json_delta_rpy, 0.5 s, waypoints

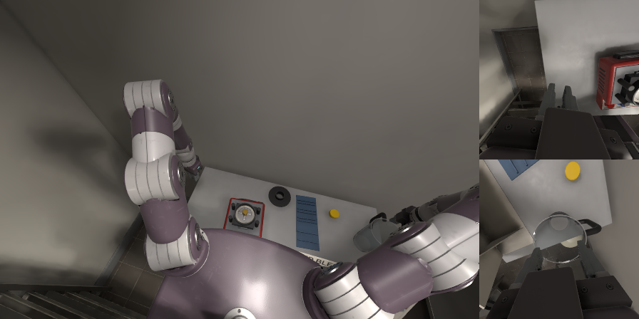R 368 -508 236, 0 1 -100, 98 -21 -1, 68. L 368 339 252, 0 0 -100, -24 -97 0, 17. Base. Camera 13 18 973, 57 16 -81, 28 -96 0

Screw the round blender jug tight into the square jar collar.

{"right": {"position": {"x": 1.2, "y": -6.0, "z": -11.3}, "rotation": {"roll": -0.7, "pitch": -0.1, "yaw": 3.8}}, "left": {"position": {"x": -0.1, "y": 0.6, "z": -0.2}}, "base": {"forward": 0.2, "left": 0.0, "turn_left": 0.0}}
